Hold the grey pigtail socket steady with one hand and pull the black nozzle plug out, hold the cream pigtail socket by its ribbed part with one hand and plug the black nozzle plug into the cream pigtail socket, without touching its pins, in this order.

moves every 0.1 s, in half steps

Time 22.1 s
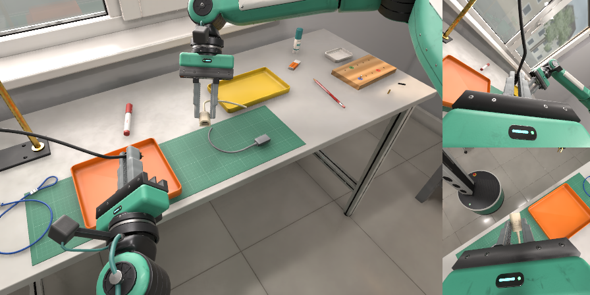C546 R489601378494580440400491498023e582539394 L460586342478492597574434511009e481601195

R472480467496538500500 L494498499501498480500
R474480468496538500500 L493498501503496474500e502500510
R472480467496538500500 L491496500503496470500
R472478467496538500500 L488498501503496465500
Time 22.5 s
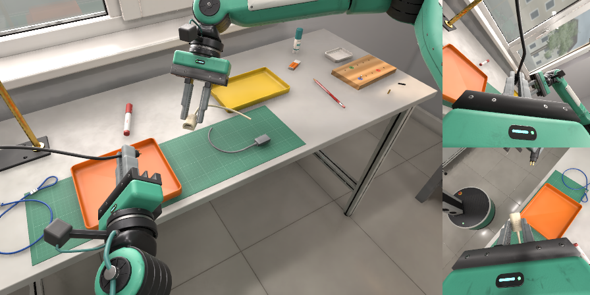C546 R482598371477578441404492526023e587540395 L459586342474495597559420511009e481600196

R473478470496536500500 L487496500503494465500
R473480470495536502500 L489498499503494465500
R471480469497538501500 L491498500504494468500
R471480466496538500500 L490496502504496468500
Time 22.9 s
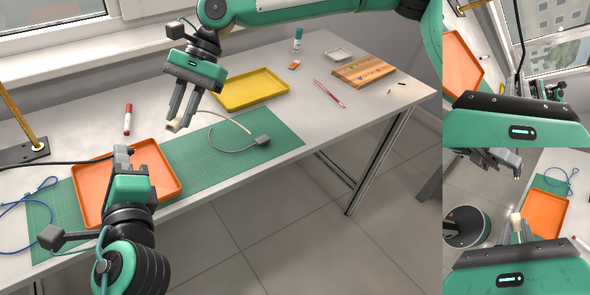C546 R476594365462576448415493552023e589539394 L456587343470500595537408511009e481599197

R466478461496534500500 L491496500503496470500
R463478455497526501500 L494498499503496474500
R464480453499518502500 L496498500501498480500
R470486459 L496498498500498487500
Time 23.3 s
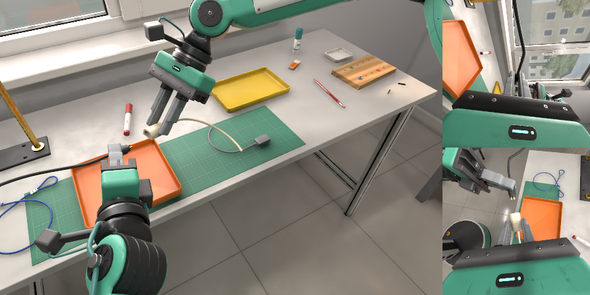C546 R468590356453575454425494566023e585530392 L454586343468504595520403511009e481597198

R478490473 L498496499500498491500
R491494486500500500500 L503498499
hold
hold
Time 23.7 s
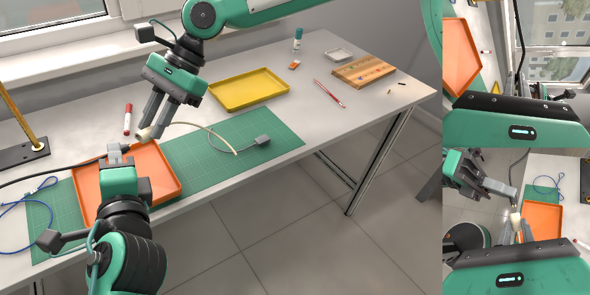C546 R466590354453575454425494566023e582527390 L454586343468505595517402511009e481597199

hold
hold
hold
R503498499
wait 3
L504494500502500501500
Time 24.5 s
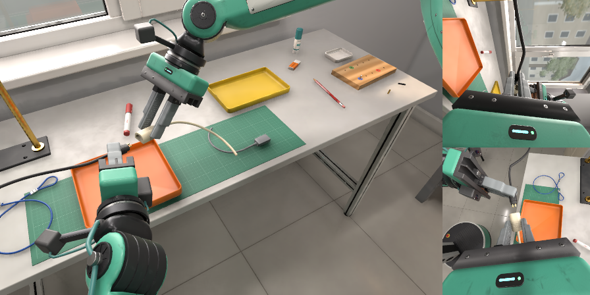C546 R466590354453575454425494566023e582527390 L454586343468505595517402511009e481597199

L510492503503500499500e508510511
L514490508e509510514
L516490509503502499500
L513492509
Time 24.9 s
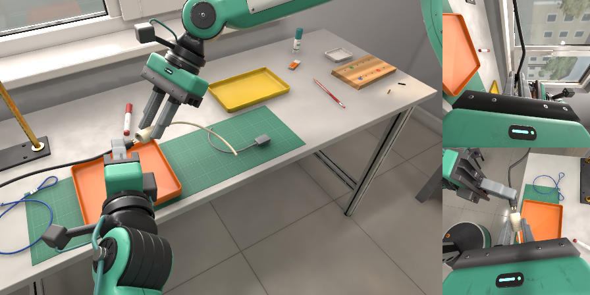C546 R466590354453575454425494566023e582527390 L456585345468504595516402509009e482598201

L511496508
L511498506
L507500504
L504498500
